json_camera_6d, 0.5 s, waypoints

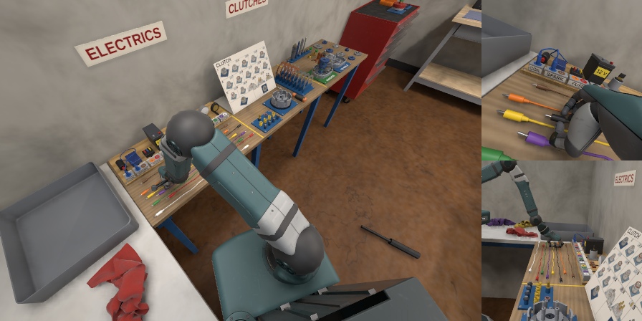R -363 109 887, -30 67 68, -50 -72 48, 7, tips 18 32 105, 18 63 108, 6 43 74. Base. Camera 1629, 0 -59 -81
{"arm": {"position": [-0.363, 0.109, 0.887], "rotation": [-0.813, 0.199, -0.546, -0.500, -0.719, 0.483], "gripper": 0.007, "thumb": [0.018, 0.032, 0.105], "index": [0.018, 0.063, 0.108], "middle": [0.006, 0.043, 0.074]}, "base": [0.000, 0.000, 0.000]}

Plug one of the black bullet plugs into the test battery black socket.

{"arm": {"position": [-0.363, 0.110, 0.888], "rotation": [-0.816, 0.200, -0.543, -0.497, -0.721, 0.482], "gripper": 0.001, "thumb": [0.017, 0.036, 0.107], "index": [0.018, 0.058, 0.108], "middle": [0.006, 0.043, 0.074]}, "base": [0.000, 0.000, 0.000]}
